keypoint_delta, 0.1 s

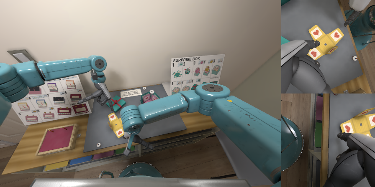R -3 508 106, 54 79 -27, -69 61 39, 96, tips 17 -31 114, 26 144 97, 5 41 64. L -231 418 249, -55 52 -66, -62 -78 -10, 96, tips 17 30 115, 26 -141 101, 5 -40 64. Base. Head 0 50. Camera 593, 0 77 64, 100 0 0

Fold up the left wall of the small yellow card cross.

R500500500497503502503497498t500499500i500501498m500500500 L509526514491499514486492499t500501499i500498498m500500500 B500500500
